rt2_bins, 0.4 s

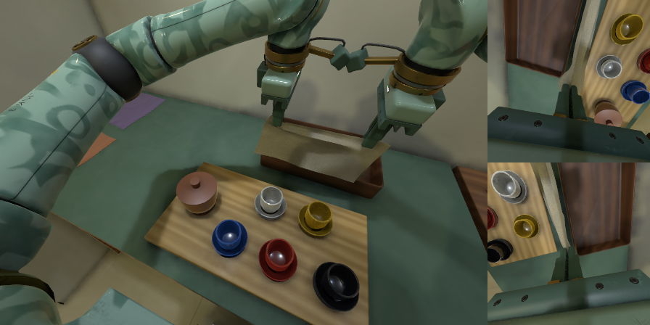R 551 -96 208, 13 2 -99, 99 1 13, 2. L 550 89 211, 14 0 -99, -99 0 -14, 3. Base. Head 22 47. Camera 196 28 448, 63 26 -73, 37 -93 0

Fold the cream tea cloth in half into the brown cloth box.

0 128 128 128 127 128 128 254 128 128 128 128 128 128 253 128 102 128 128 128
